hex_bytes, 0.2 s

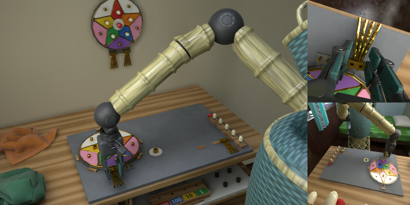R -167 780 900, 0 100 -1, -92 0 -38, 34. Camera 1626, -1 49 87, 100 3 0

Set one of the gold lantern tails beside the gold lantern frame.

75980580A800800800B50
